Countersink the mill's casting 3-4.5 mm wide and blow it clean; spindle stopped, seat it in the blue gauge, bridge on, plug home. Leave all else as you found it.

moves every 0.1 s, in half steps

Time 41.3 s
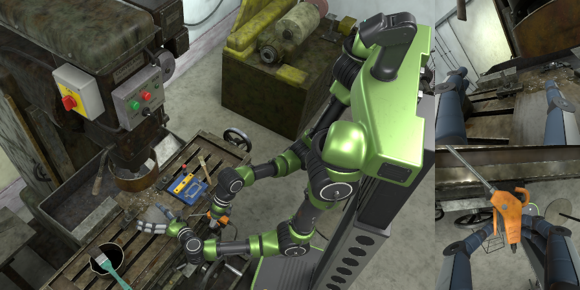C549 R504830435503599515556486581042t500470645i512529647m488528646e587787483 L437817431409491540532545584126t500576646i512426647m488426647e566792396

R485394514500512490500
R458410532498516484500
R434440552499520480500
R415468567499522478500
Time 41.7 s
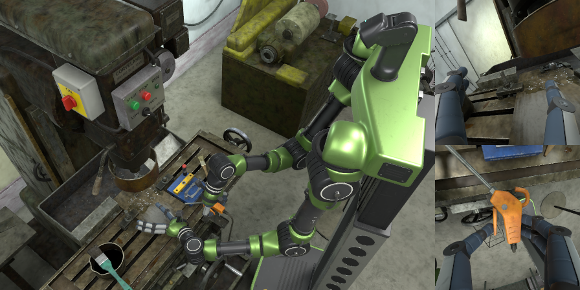C549 R498815440513598514562481576042t500470645i512529647m488528646e577782480 L437817431409491540532544584126t500576646i512426647m488426647e566792396

R408480572499522478500
R406486575499522480500
R412486572498522482500
R426486560498518484500
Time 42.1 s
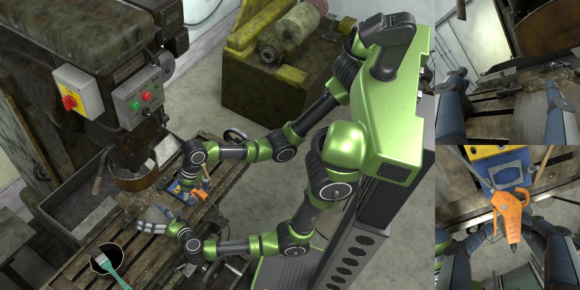C549 R482812453528596510569473567042t500470645i512529647m488528646e560772482 L437818431409491540532545584126t500576646i512426647m488426647e566792396

R445488546499514488500
R469492528
R489496513
hold
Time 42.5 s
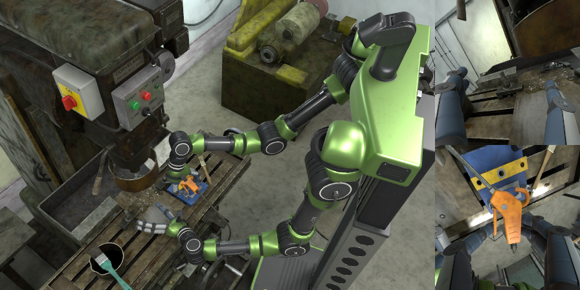C549 R474811459534594508571469563042t500470645i512529647m488528646e552766484 L437818431409491540532545584126t500576646i512426647m488426647e566792396

hold
hold
R502498502
hold
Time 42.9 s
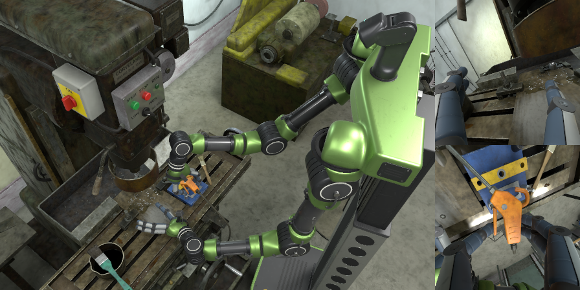C549 R474811459534594508571469563042t500470645i512529647m488528646e552766484 L437817431409491540532545584126t500576646i512426647m488426647e566792396

hold
hold
Rt500514496i500488497m500491498
Rt500524491i500480494m500483495
